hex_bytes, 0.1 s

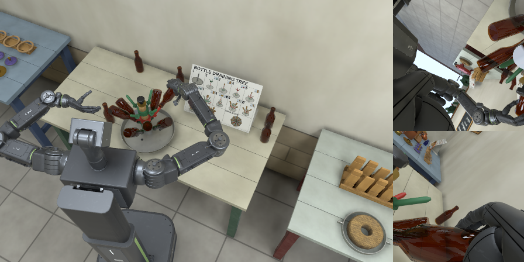R -141 1414 1162, -11 94 32, -64 -31 71, 44, tips 12 15 104, 18 72 107, 4 71 105, -10 68 102, -23 72 92. L -508 1317 1030, 86 -6 51, -49 -39 78, 80, tips 13 7 104, 18 -86 105, 3 -86 105, -10 -86 102, -23 -85 87. Base. Camera 1727, -1 84 54, 100 1 0

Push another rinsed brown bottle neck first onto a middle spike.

8117FF819800800800A1B8008008007F38017F780080080080080080080080080080080080080080080001F800800800800800800800800800800800800800800800800800800
